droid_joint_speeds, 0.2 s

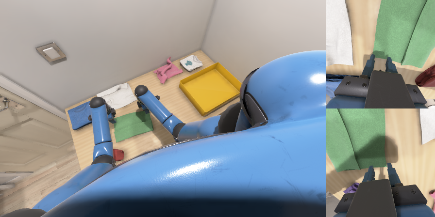R joints -17 12 86 0 -98 -68, 494 -90 48, 0 0 -100, 100 -9 0, 39. L joints -9 15 82 0 -97 -86, 523 146 48, 0 0 -100, -100 9 0, 34. Torso joints 726. Base. Camera 87 -27 851, 40 -19 -89, -43 -90 0

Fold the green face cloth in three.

[0.00, 0.00, 0.00, 0.00, 0.00, 0.00, 0.60, 0.00, 0.00, 0.00, 0.00, 0.00, 0.00, 0.64, 0.000, 0.000, 0.000, 0.00]
